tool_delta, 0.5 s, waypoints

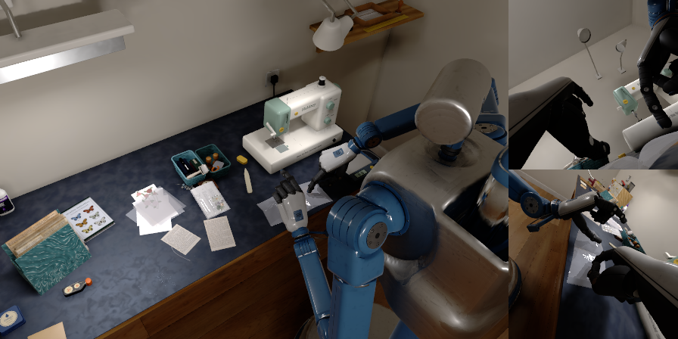R 350 1295 1222, -4 100 0, -98 -4 -18, 0, tips 46 110 134, 41 156 172, 8 57 91, -14 53 84, -31 54 77. L 150 1224 1148, -39 14 91, 6 99 -13, 69, tips 21 -5 176, 21 -127 178, 9 -62 106, -14 -57 94, -30 -55 84. Camera 1328, 2 70 71, 100 -3 0

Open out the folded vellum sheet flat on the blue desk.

R483564514500499500500t501500500i500500500m500500500r500500500l500500500 L526524519500501500499t500499500i500500500m500500500r500500499l500500500
